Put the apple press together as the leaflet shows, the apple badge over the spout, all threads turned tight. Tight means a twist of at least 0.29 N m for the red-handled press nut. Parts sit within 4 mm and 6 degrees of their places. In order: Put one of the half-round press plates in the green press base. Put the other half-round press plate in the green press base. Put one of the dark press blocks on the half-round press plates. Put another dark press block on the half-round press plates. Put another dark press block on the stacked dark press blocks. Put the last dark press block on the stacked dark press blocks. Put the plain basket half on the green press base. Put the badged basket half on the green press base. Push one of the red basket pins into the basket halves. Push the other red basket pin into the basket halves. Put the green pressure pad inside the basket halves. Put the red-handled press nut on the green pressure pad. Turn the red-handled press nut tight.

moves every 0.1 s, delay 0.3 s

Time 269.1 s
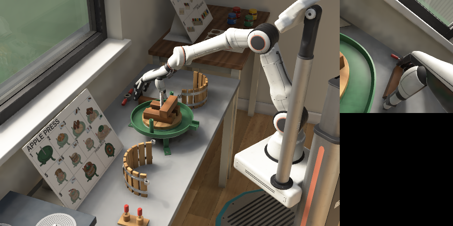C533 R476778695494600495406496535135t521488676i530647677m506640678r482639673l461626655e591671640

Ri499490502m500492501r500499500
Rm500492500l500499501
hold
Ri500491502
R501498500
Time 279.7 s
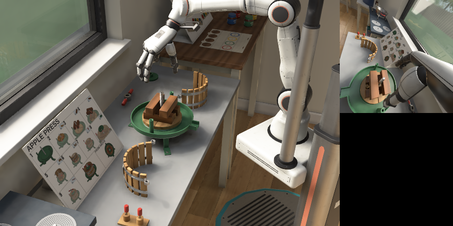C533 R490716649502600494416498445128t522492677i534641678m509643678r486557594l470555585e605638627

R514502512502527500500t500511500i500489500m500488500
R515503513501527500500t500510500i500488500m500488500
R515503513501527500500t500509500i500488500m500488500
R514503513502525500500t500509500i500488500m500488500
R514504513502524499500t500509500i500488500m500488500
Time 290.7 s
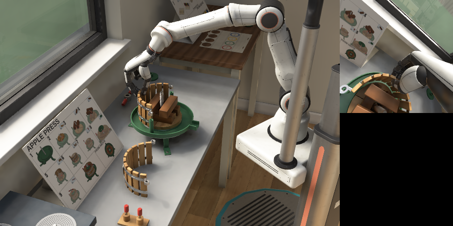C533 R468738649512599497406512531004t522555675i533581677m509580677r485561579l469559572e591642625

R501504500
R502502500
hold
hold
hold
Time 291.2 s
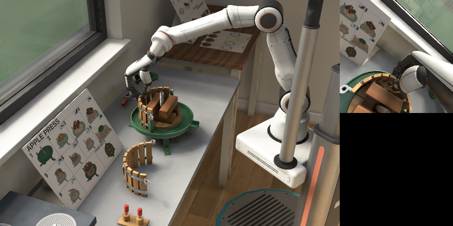C533 R469743649512599496406512531004t522555675i533581677m509580677r485561579l469559572e590643625

R501500500t500513495i499494498m500495498
Rt500500501i500499500m500499500
Rt500499500i500501500m500501500
Rt500499500i500502500m500502500
R502500500t500499499i500502500m500502500
Rt500500499
R501494500i500501500m500501500
R501486499
R501479494500499501500t500497500i500503500m500503500
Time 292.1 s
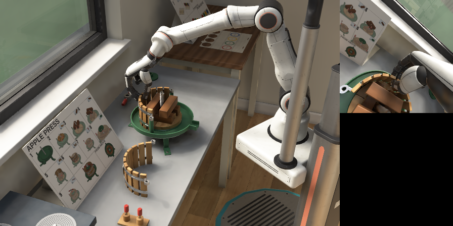C533 R469743649512599496406512531009t522553676i534583677m509582677r485561579l469559572e590643625

R499474485500498501500i500501500
R497476472500496499500r501500500l499500500
R495485457500495498500t500496501i500501500m500502500r501498505l500498505
R494493448500495499500l500498504
R494497445499495499500t499496501i500502501m500502501r500497510l501498508
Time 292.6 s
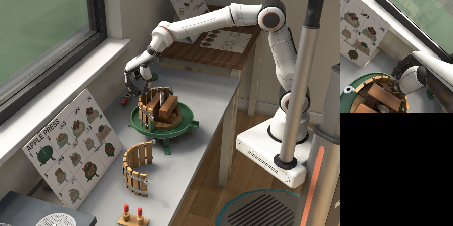C533 R468735646511599496405511530014t522551675i534585677m509585677r485561579l469559572e592641624

R494500444499495499500i500502501r499499506l501499504
R494504446499496499500r499500505
R494506445499496499500r500500503l501500502
R493507446499496500500r500500503l501500502
R493510445499496500500r500500503l501500502
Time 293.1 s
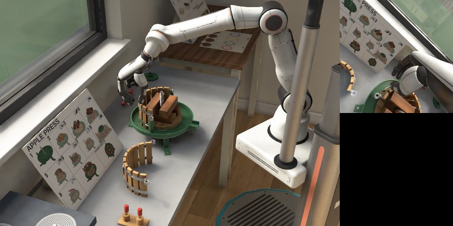C533 R465731619514599498403514521021t521546676i534587678m509588678r486558588l468556579e590642618

R494512446499496500500r500499502l501500502
R494514448499496500500r500499502l500500502
R494517448499495499500l500500502
R495520453499495499500t500499500
R496521462499496500500l501499501
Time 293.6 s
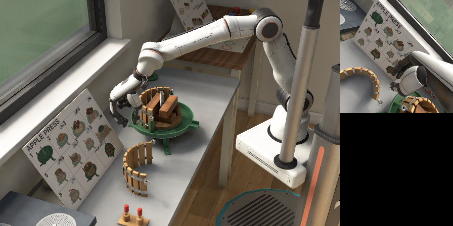C533 R461736589515599499402515514021t521545676i534588678m509588678r486558592l469556582e583646609

R497520474498497501500l501499501
R499517486
R499510496499499500500
R500504500
hold
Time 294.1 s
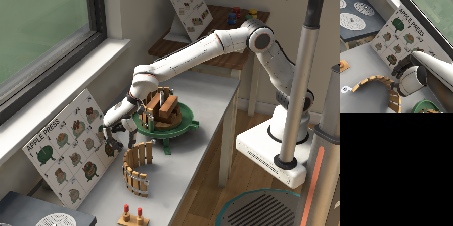C533 R458747566517599500402517506022t521545676i534588678m509588678r486557594l470555584e575652601

hold
R501498501
hold
hold
R501499501
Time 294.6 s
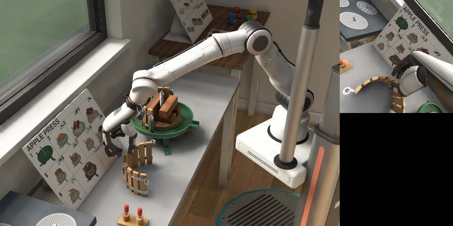C533 R458750564517598499402517505022t521545676i534588678m509588678r486557594l470555584e573653600

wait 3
R500505501
R500511501
R500517501501500501500
R500519501t500502500i500497500m500497500
R500516501i500499500m500498500
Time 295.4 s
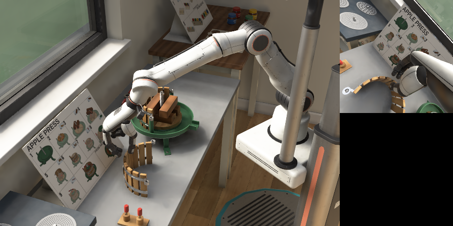C533 R457751565517599499402517505022t521545676i534588678m509588678r486557594l470555584e573653600

R500511501t501510498i499495499m500495498r500500497l500501498
R501505501t500499500i500499500m500499500r500499500l500501500
Rt501506499i499496499m500496499r500500498l500500499
Rt501511497i499494498m499494498r500500496l501501496
Rt501515496i499492498m499493497l501501496
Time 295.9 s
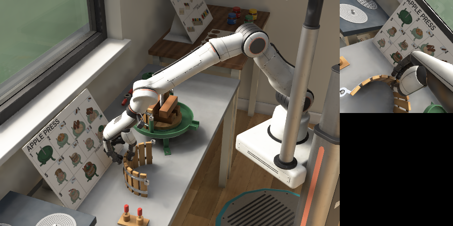C533 R457760565517599500402517505017t521548676i533586678m509585678r486557593l470555584e571655600

Rt502520493i499490497m499491496r500500496l501501496
Rt502523491i498488496m500489495r500501496l501501497
Rt503524490i498488495m500488495r500501496l501501497
R501497500i498488496r500501496l500501497
R501492500r500501496l500501497
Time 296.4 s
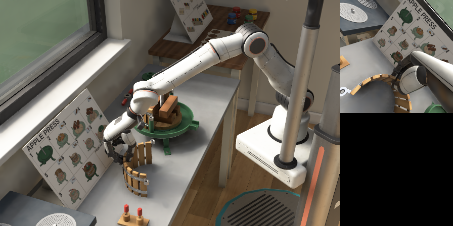C533 R457761565516599500401516505006t522554675i533580677m508580676r486557588l470557580e571655600

R501486500t502524491r500501496l500501497
R501482500i498487495l500501497
R501484500r499502498
R501490500
hold
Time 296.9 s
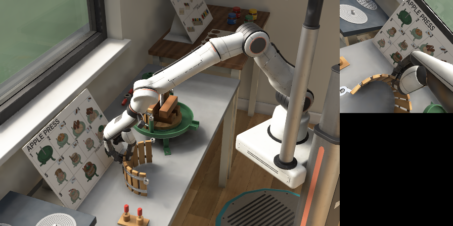C533 R457758565516599500401516505004t522554675i533580677m509580676r486558582l470559575e572654600

Rr500502498l500500499
R501498501500500499500
hold
hold
R502492502500505500500
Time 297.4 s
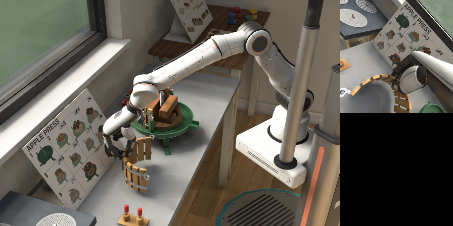C533 R457754565516599500401516505005t522554675i534580677m509580676r486560580l469559573e573654600

R504484504500511500500
R508476507500516500500
R511472511500521499500
R513472513500524499500
R513473514500526499500
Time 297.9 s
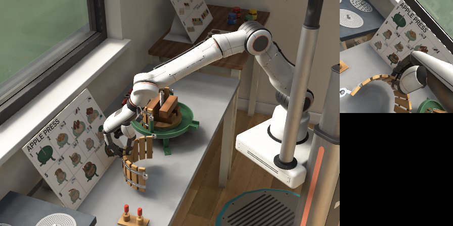C533 R458751566516599499402516513005t522554675i534580677m509580676r486561579l469559572e574653600

R514474516501528499500
R515474517501528498500
R518473518500528498500
R519472519500528498500
R520471521501528498500
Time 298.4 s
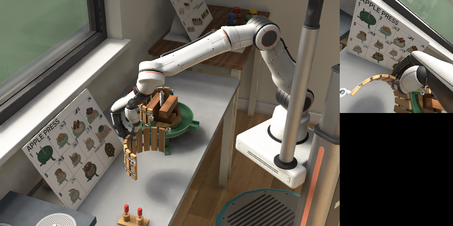C533 R464737573513599490418516556005t522554675i534580677m509580676r486561579l469559572e580648601

R521472522501527498500
R521472523500527498500
R522472524500528497500
R523473524500529497500
R523475524500528498500
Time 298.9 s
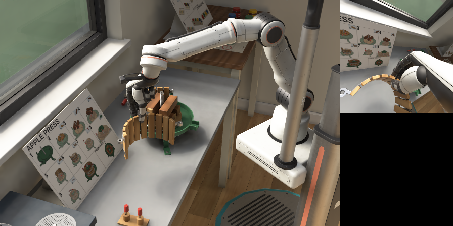C533 R473723583506599484458517589005t522554675i534580677m509580676r486561579l469559572e585646602

R524476525500528498500
R524478525500528498500
R523479525500528498500
R524481525500528498500
R524484524499528498500
